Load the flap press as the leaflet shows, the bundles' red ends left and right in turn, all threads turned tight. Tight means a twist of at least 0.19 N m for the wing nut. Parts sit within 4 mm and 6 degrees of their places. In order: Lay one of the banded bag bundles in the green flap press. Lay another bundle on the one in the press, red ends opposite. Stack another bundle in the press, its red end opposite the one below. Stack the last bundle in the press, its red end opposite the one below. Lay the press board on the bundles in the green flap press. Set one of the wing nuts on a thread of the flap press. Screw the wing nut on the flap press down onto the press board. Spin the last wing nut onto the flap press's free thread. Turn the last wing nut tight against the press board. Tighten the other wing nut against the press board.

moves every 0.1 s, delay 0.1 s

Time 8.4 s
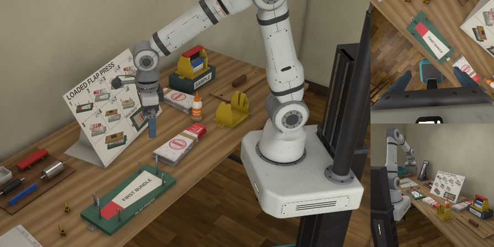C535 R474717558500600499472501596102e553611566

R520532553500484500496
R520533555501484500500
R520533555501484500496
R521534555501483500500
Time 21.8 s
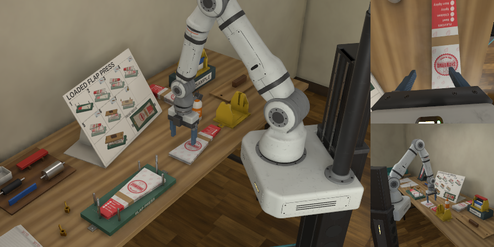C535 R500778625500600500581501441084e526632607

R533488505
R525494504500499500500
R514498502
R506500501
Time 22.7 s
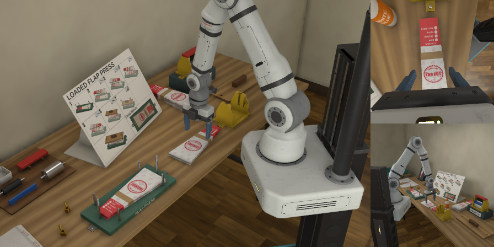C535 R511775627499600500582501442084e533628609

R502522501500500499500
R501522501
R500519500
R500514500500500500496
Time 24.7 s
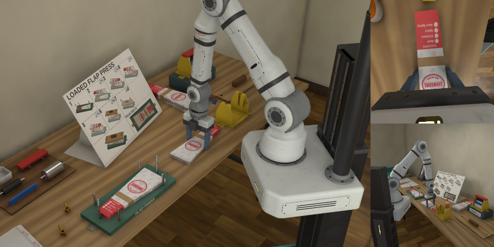C535 R511787628500600500582500442068e526637616

R500491500500500500496
R499481499
R494468493500500500496
R486459487
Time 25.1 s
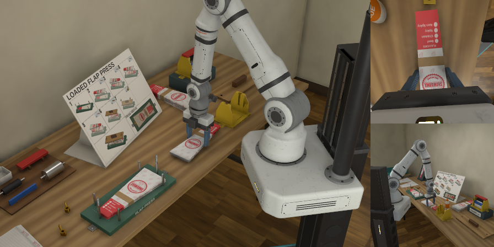C535 R511783628500600500582500442066e528634614

R476453478500501500500
R468452472500501500496
R462456466
R458463462
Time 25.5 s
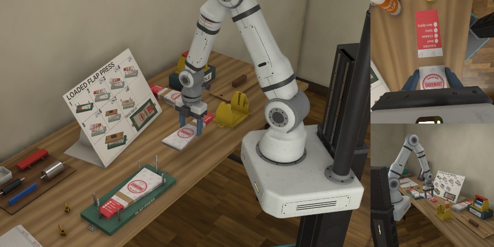C535 R501762618500600501581500441064e537620593

R453472459500501500496
R450481457
R449491455499501500500
R448498454499501500500
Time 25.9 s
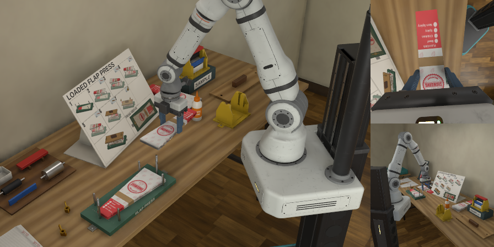C535 R482751600500600501580500441063e534619582

R448502454499501501496
R447503454499501501500
R448504455
R449504455500501500500
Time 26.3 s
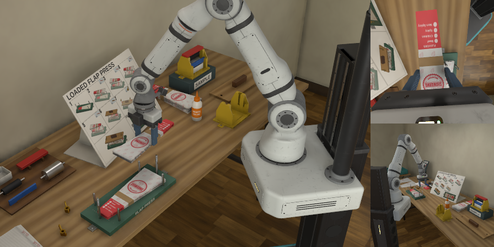C535 R461752580500600500580500439062e522625573

R453505458
R459506464500501501496
R470507475499501501500
R481507484
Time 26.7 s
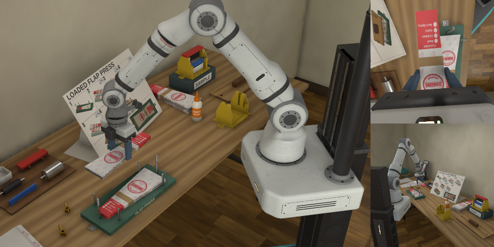C535 R443754563500600501579500438061e511633566

R491505492
R496502497
hold
hold
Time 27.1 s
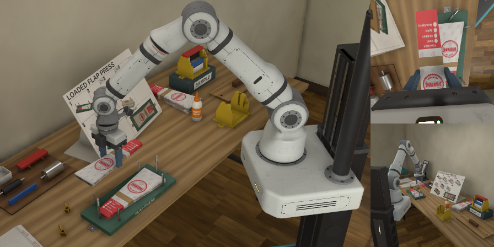C535 R439755560500600500579500438061e509635565

hold
R508504494
R516509488
R526515479
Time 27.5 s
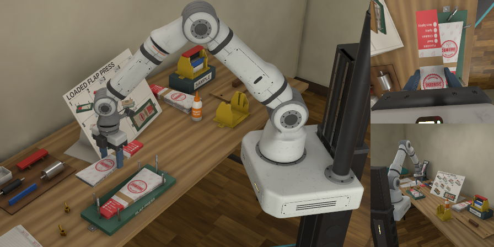C535 R442757558500600500579500438061e510635564

R531519475
R527526479
R517532487
R507534495
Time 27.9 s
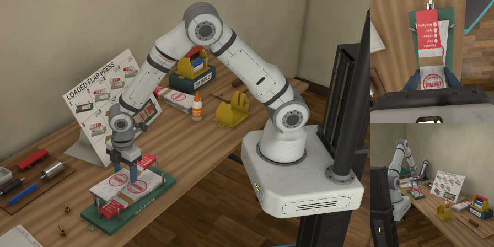C535 R452766551500600500579500438061e511634560

R502531498
R501523499
R500516500500500500523
R500508500
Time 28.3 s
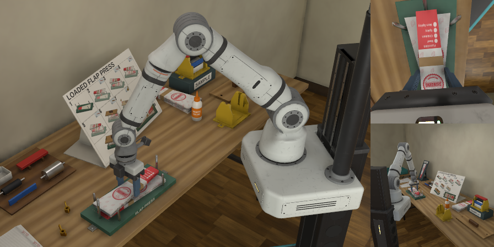C535 R454777550500600500579500438061e505641558

hold
hold
hold
hold
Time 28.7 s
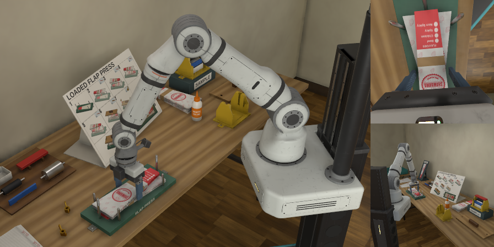C535 R453779550500600500578500438084e503642558

hold
hold
R500490501
R500479501
R500464500
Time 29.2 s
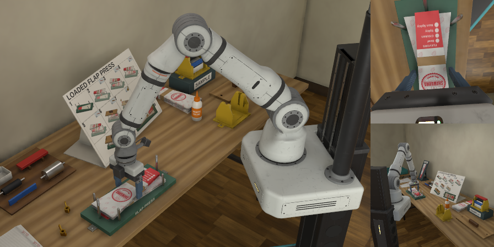C535 R453776550500600500579500438084e504641558

R501453502
R503446513500504500500
R507448529500508500500
R511462547500513500500
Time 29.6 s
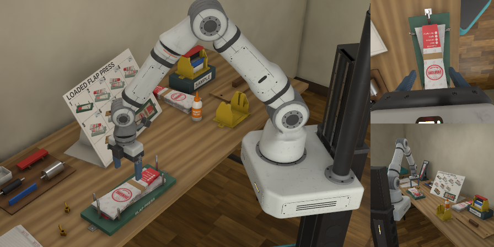C535 R454757553500600500576500435084e514631560

R514479560500516500500
R515492566500518500500
R515497568500519500500
R516499568501519499500
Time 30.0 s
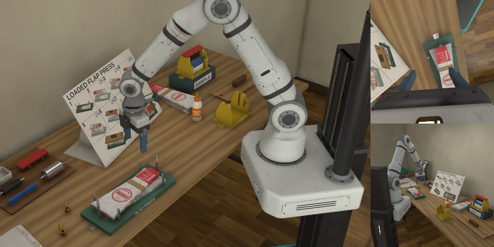C535 R460748582500600499557500418084e525623575

R515500568501519499500
R515502568501519500500
R515503569501519500500
R515504569501519500500
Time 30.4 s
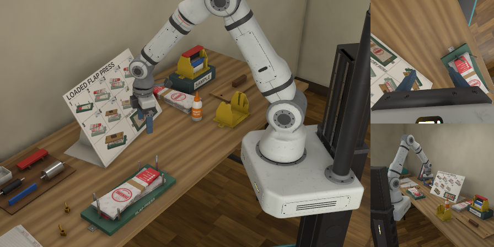C535 R465749606500600500535500406084e527624585

R515505568500518500500
R515506568500518500500
R515506568501519500500
R515507568501519500500
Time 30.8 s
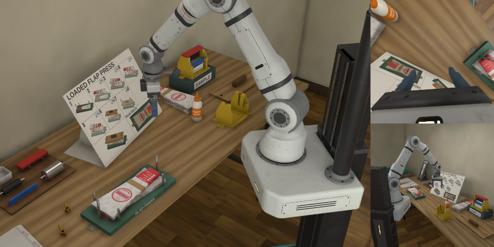C535 R471750635500600499510499400084e528627598

R515507568501519500500
R515507568501519500500
R515506568501518500500
R516506568501518499500
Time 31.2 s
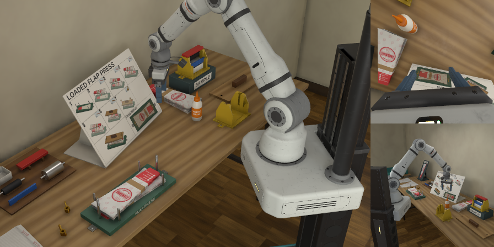C535 R477753666500600500479500402084e529635617

R515507568501519499500
R515508568500519500500
R515511566500518500500
R513517558501516500500
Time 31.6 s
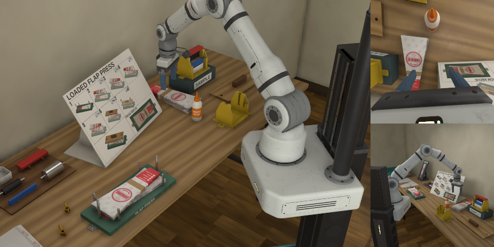C535 R482756691500600499457499410084e530644629

R510523546501513500500
R506524528501508500500
R503521513
R500512504
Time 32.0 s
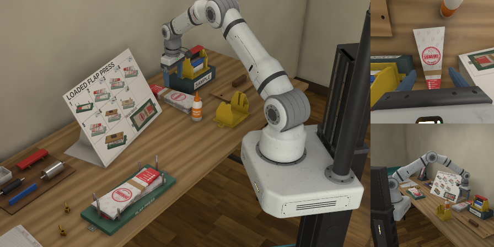C535 R485765708500600499443500418084e530658641

R499505501
hold
hold
hold
R499507500
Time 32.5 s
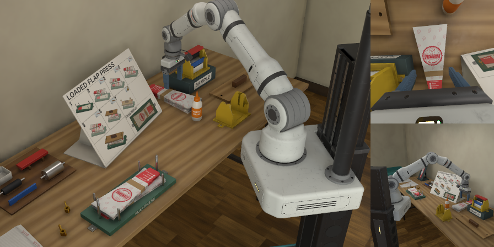C535 R485767709500600500443500418084e530661643

R498515500
R498523500
R498525500
R499524500
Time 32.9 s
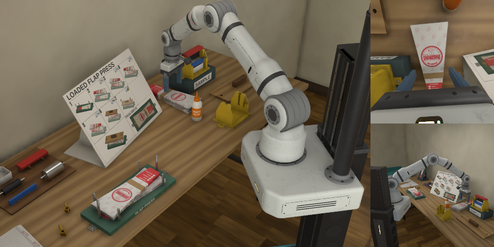C535 R485774709500600500443500418084e528665644

R499520500
R500516500
R500512500500500500496
R500508500
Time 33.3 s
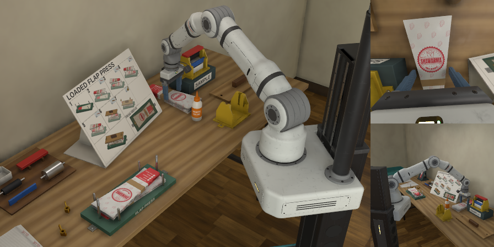C535 R484781708500600500443500418084e527669646

R500504500500500500496
R500501500500500500496
R500499500500500500496
R500499500500500500496
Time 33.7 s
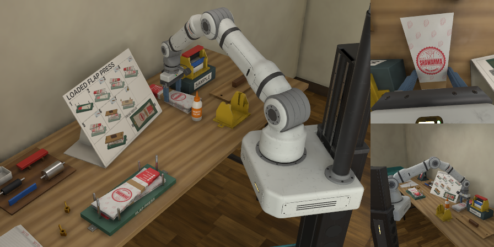C535 R484783709500600500443500418076e527671646

hold
R501500500500500500496
hold
R500500500500500500496
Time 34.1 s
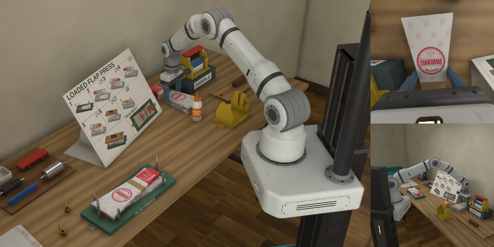C535 R484783709500600500443500418072e527671646

hold
R500499500500500500496
hold
R500499500500500500496
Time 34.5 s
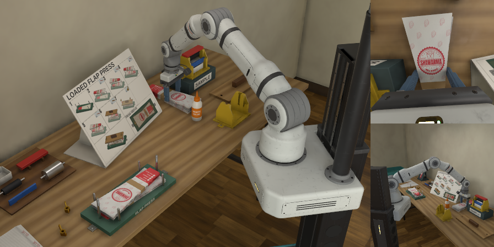C535 R484783709500600500443500418069e527671646

hold
R500499500500500500496
hold
R500499500500500500496
hold
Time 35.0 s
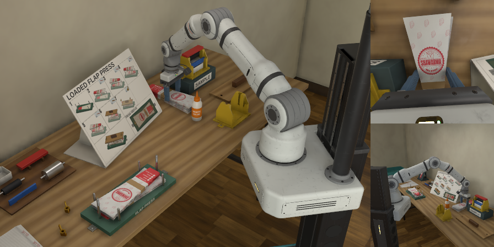C535 R484783709500600500443500418066e527671646

R500500500500500500496
R500495500
R501486500
R500471500500500500496
R500457499
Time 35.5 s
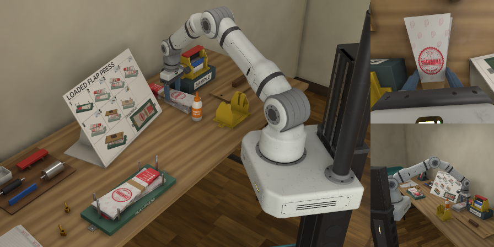C535 R484779709500600500443500418065e528667645

R500443500
R500435500500500500496
R499431497
R498430491500498500500
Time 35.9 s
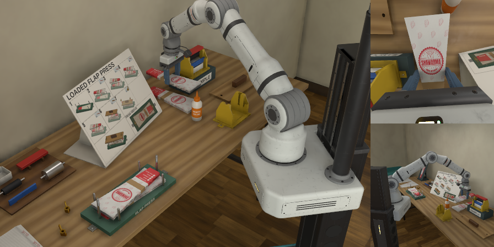C535 R484759709500600500443500418063e531657641

R495433483500495500500
R492437473500492500496
R488443463499489500500
R485449454499486500500
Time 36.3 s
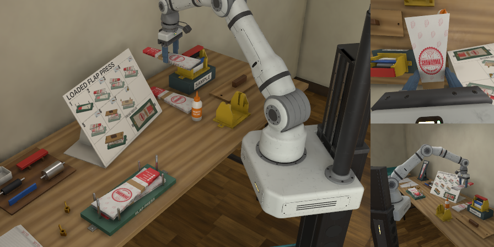C535 R482728700500600501450500413062e535639627

R483456449499485499500
R482460446500484499500
R481466442500483500496
R480474439499482500500
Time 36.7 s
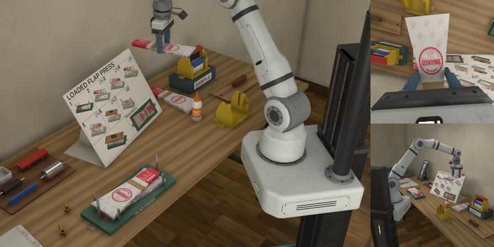C535 R475710678500600501471501404062e538627611

R480487436499481500500
R479500435499480500500
R479512435499480500500
R479521437499481500500
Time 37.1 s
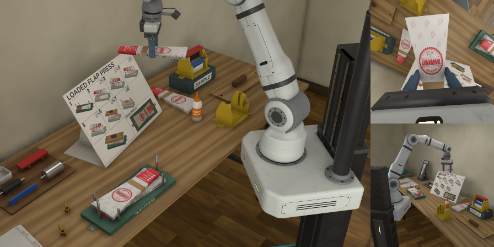C535 R468706651500600500498500400061e539620597

R479527438500482500500
R480528438500482500500
R481527438499482500500
R480527439499482500500
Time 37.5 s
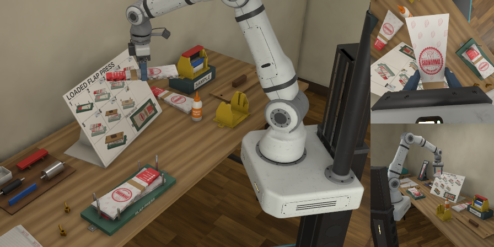C535 R461716628500600501522501402061e536619590

R480528440499482500500
R480528439500481500500
R480527438500481501500
R480527438499482501500
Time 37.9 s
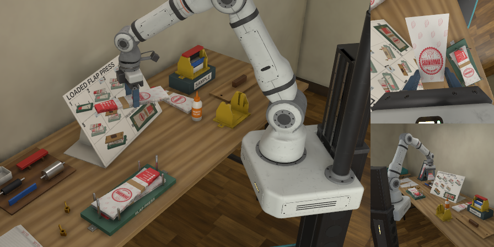C535 R453727603501600501547500412061e530621582

R480528439499482500500
R481530441499482500500
R482533446499484500500
R485535454499487500500
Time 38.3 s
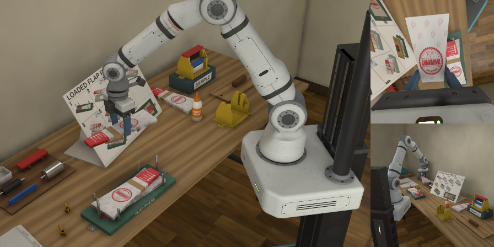C535 R446739577500600500568500427061e521626573

R489533468500491501500
R494527484500495501500
R498517495
R500508499499499500500
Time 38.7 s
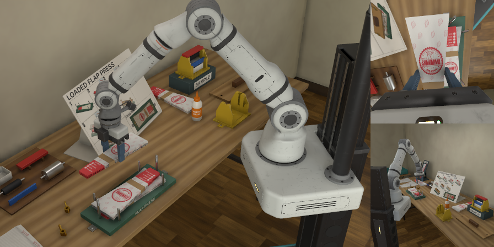C535 R441754563500600500578500438061e511634566

R500503499
hold
hold
hold
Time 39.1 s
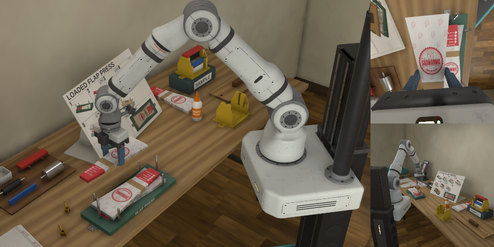C535 R441755562500600500579500438061e510634566

R506502495
R514507489
R523512481
R528517477500499500500
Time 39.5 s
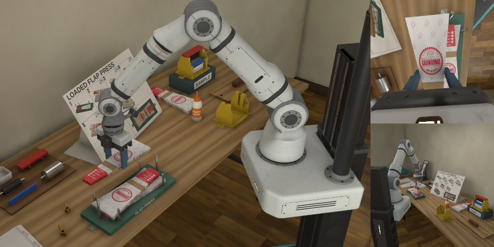C535 R446758558500600500579500438061e511633564

R526523479
R520527484
R510529491
R504527497
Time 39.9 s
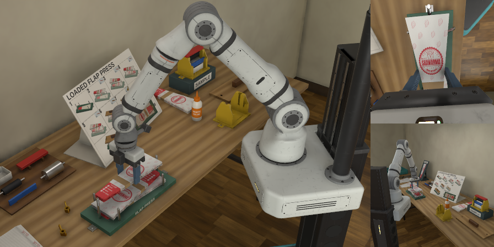C535 R455767552500600500579500439061e511634560

R500520500
R500513500500500500523
R500506500
R500502500
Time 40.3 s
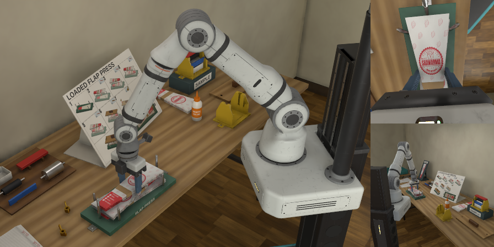C535 R455775551500600500579500439065e506639559

hold
hold
hold
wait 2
R500490500
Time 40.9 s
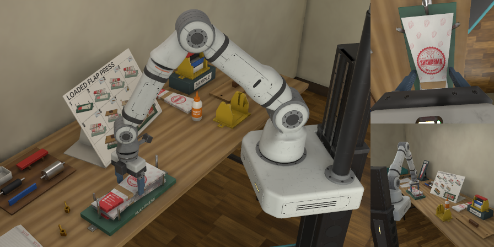C535 R455775551500600500579500439084e506639559

R500479501
R501463503500499500500
R502454509500497500500
R507458529500491500500
